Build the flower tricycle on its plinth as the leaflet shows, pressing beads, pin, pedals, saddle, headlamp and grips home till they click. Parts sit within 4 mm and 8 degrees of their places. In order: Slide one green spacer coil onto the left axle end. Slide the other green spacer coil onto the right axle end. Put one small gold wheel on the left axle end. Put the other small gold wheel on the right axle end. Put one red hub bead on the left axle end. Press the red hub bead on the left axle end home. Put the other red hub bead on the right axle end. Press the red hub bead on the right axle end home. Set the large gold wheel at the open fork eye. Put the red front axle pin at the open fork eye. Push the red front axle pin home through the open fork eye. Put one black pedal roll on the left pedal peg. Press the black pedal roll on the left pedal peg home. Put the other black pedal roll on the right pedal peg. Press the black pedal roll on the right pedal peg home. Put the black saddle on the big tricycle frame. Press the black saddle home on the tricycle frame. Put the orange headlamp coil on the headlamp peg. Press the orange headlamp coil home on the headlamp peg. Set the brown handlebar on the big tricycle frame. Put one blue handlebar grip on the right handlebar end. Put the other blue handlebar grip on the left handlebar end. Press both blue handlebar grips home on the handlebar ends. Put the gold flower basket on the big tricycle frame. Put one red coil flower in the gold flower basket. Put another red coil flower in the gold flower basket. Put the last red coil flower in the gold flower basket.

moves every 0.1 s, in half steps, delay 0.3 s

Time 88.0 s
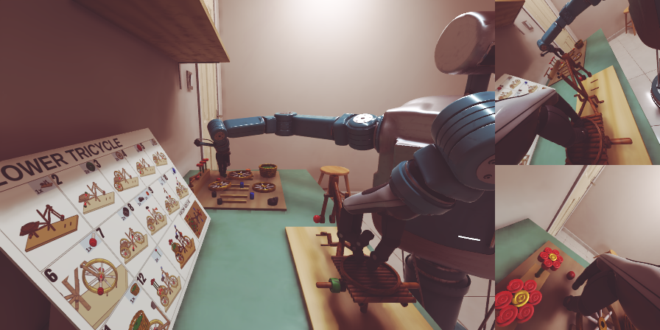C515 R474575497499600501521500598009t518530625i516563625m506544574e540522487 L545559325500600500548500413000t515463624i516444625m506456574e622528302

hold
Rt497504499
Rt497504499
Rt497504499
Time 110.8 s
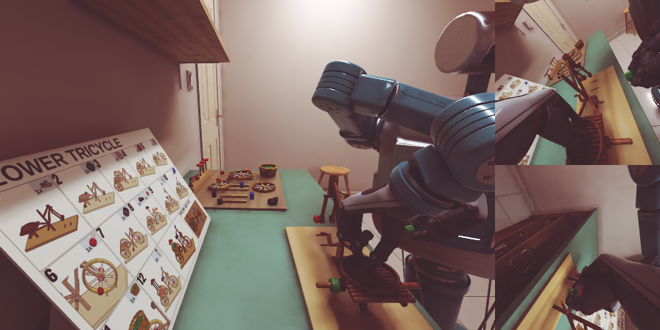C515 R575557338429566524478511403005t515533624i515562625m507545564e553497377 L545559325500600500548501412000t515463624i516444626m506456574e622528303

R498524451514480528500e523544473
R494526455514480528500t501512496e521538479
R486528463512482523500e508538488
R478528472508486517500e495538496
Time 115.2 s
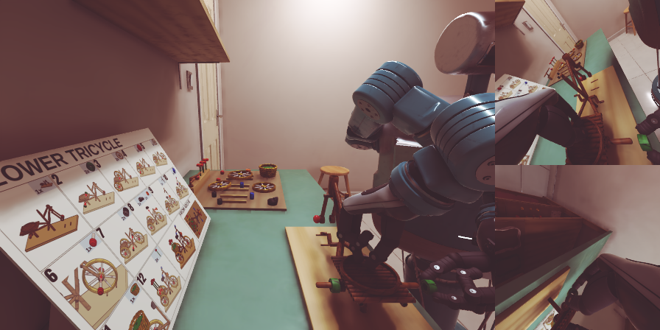C515 R569568319406531511498526403006t516533624i515563626m507545565e568499368 L545560325500600500548500412000t515462624i516443625m506456574e622528302

R489500499e483512503
R492502498e483512503
R494500499e486512502
R496500500e490506502
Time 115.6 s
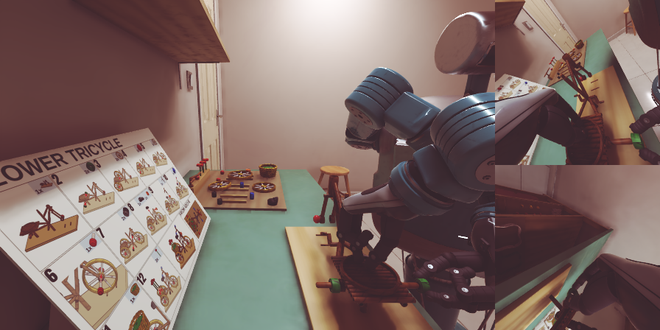C515 R567568320406531512496526403006t516533624i515563626m507545565e564501369 L545559325500600500548500412000t515462624i516444625m506456574e622528302

Re496506500
Lt500502501
hold
hold
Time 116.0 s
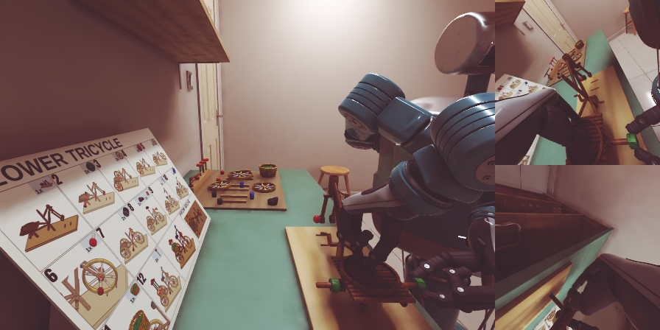C515 R566568320406531512496526403006t516533624i515563626m507545565e562503369 L545559325500600500548500412000t515462624i516444625m506456574e622528302

Lt500503500
hold
hold
Rt500506498
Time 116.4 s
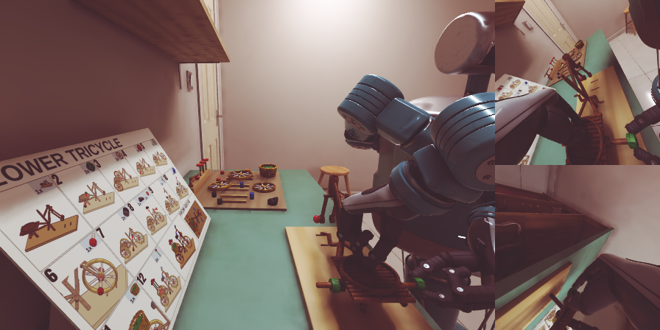C515 R566568320406531512496526403006t516533624i515563626m507545565e562503369 L545559325500600500548500412000t515462625i516444626m506456574e622528302

hold
hold
hold
R494502499
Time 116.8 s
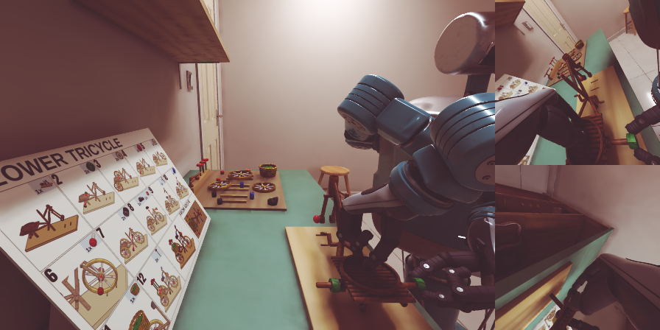C515 R566568320406531512496526403005t516533624i515563626m507545565e562503369 L545559325500600500548500412000t515463624i516444625m506456574e622528302

R487502499e484506506 Li499497501
R480500500e476512509
R476500500e473514510
R475502502e473512512
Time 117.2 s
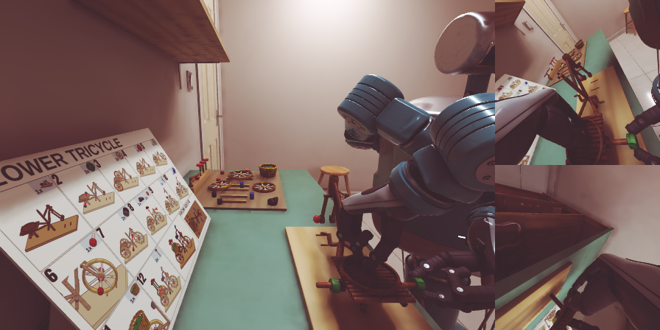C515 R565568320406531512496526403005t516533624i515563626m507545565e561504370 L545559325500600500548501412000t515463624i516444625m506456574e622528302

R476502500e475512511
R483500499e481512509
R489502499e487514505
Re492508503 Lt501500500
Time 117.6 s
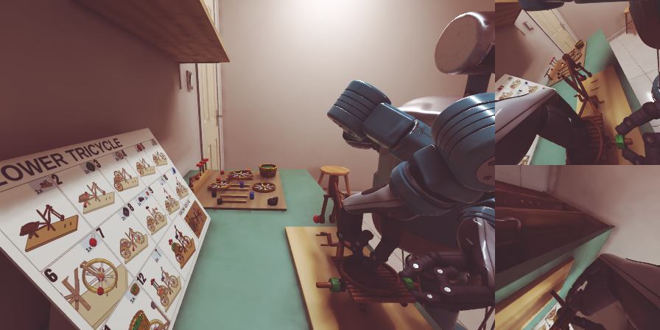C515 R561568320406531512496526403005t516533624i515563626m507545565e557506371 L545559325500600501548501412000t515464624i516444626m506456574e622528302

hold
hold
Lt500499500
hold
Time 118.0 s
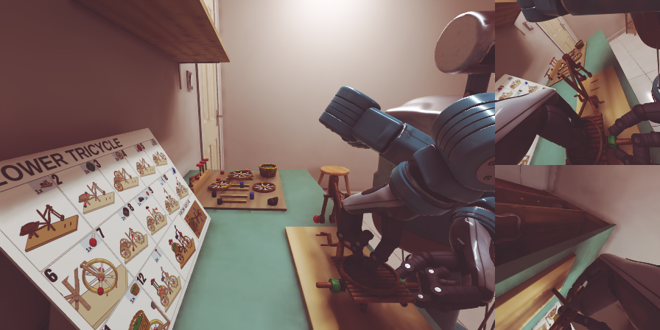C515 R558568320406531512496526403005t516533624i515563626m507545565e554508373 L545559325500600500548501412000t515464624i516444626m506456574e622528303

hold
Li499497500
Rt500505499
Lt500499500i499497500
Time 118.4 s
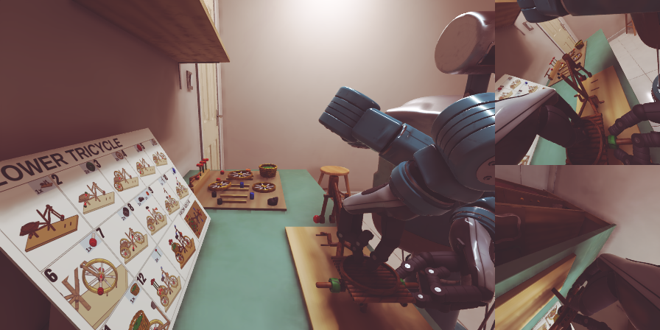C515 R558568320406531512496526403005t516533624i515563626m507545565e553508373 L545559325500600501548501412000t515464624i516444626m506456574e622528302

hold
Rt500505499
Rt500502499i500497499
Rt500500499i500501500e496510500
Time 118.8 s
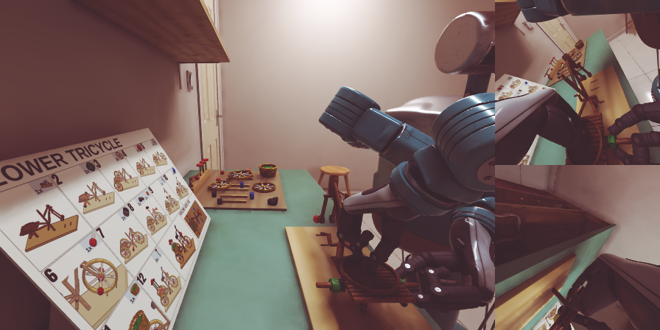C515 R558568320406531512496526403006t515533624i515563626m507545565e553508373 L545559325500600500548500412000t515463624i516443625m506456574e622528302

Rt500499500
Rt500498500i500502500
Rt500498500i500502500 Li500499501
Rt500497500i500503500
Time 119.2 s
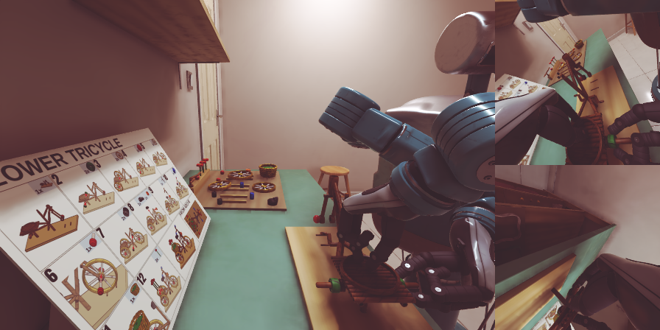C515 R558568320406531512496526403007t515532624i515564626m507545565e553510373 L545559325500600500548500412000t515463624i516443625m506456574e622528302

Rt500491500i500508500m500500502
Rt500486501i500513500m500501504 Lt499499500
Rt500482501i500516500m500499507
Rt500481500i500517500m499499507
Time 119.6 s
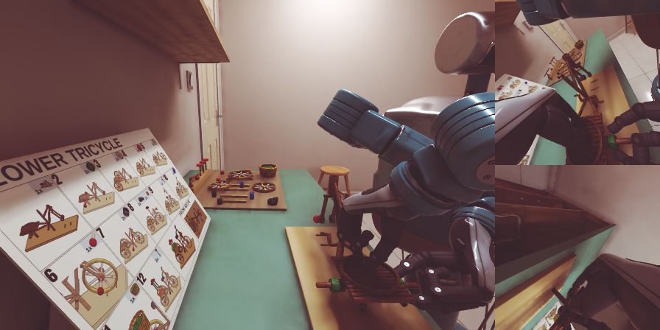C515 R558568320406531512496526403010t515530624i515566626m507545565e553509373 L545559325500600500548500412000t515463625i516443626m506456574e622528302

Rt500481500i500518500 Li499499500
Rt500481499i500518499
Rt500482498i500516498m500500501
Ri500511498
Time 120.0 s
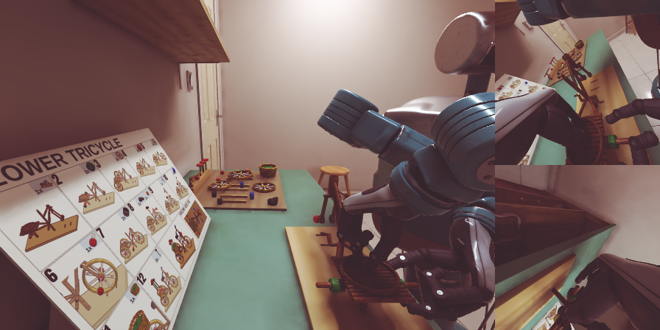C515 R558568320406531512496526403036t515512625i515583626m507544572e553509373 L545559325500600500548500413000t515463625i516443626m506456574e622528302

hold
hold
hold
hold
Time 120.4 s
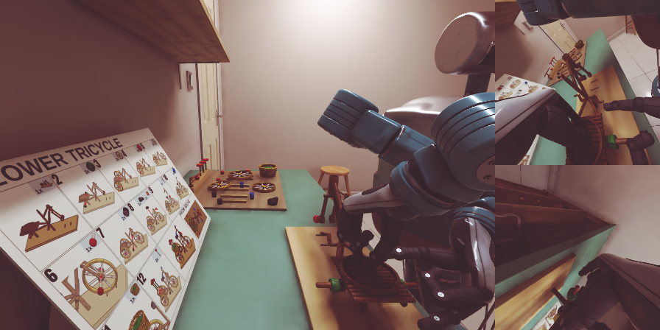C515 R558568320406531512496526403068t515491623i515604624m506544574e553509373 L545559325500600500548500413000t515463625i516443626m506456574e622528302

hold
hold
Li500500501
hold
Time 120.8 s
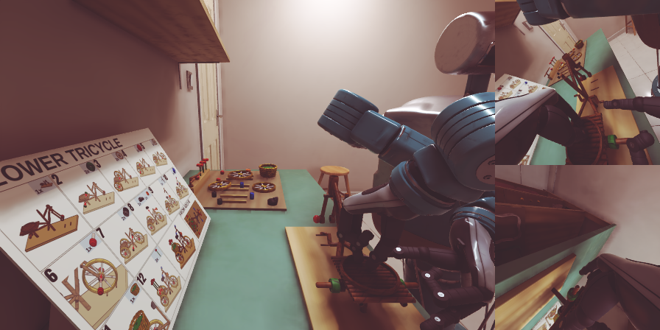C515 R558568320406531512496526403071t515488623i515606624m506544574e553509373 L545559325500600500548500413000t515463625i516443626m506456574e622528302

R500500500e495508502
Re496514500 Li500499500
R503500499e496516500 Lt500501500
R507500499e499516497
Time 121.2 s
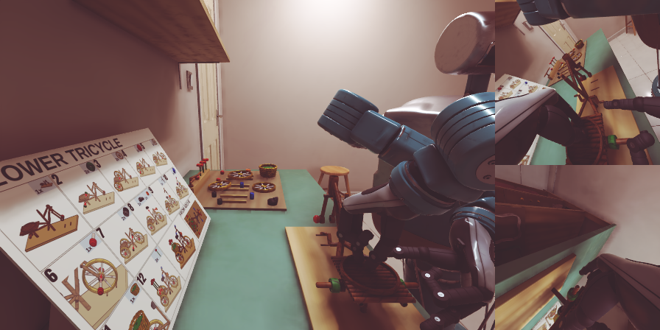C515 R558568320406531512496526403071t515488623i515606624m506544574e553509373 L545559325500600500548500413000t515462625i516444626m506456574e622528302

R518496499e502520495 Li500498500
R530490503503500499500e503524493 Lt501501500
R527474512506502496500e499518497
R521456527508504493500e492488507
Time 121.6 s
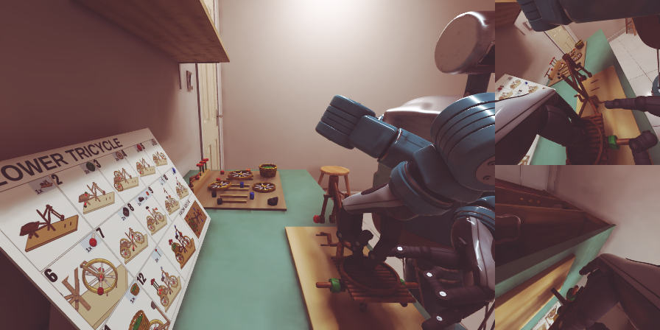C515 R559567320406531512496526403071t515488623i515606624m506544574e552512373 L545559325500600501548501412000t515462624i516445626m506456574e622528303

R508436541511506490500e485458519 Li499498500
R497420556515506487500e480422535
R486414564516508483500e477400551
R480412568517510481500e480386568 Le503506499
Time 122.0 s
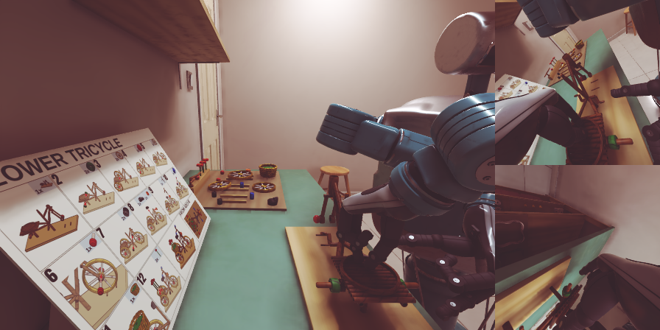C515 R565560324407534515496530405071t515488623i515606624m506544574e550512374 L545559325500600500548501412000t515462624i516444625m506456574e622528303

R472414571517510481500e484388583
R466416575516508479500e482396602
R459422576514508474500e468426613 Lt501502501
R450428576513506471500e454464615
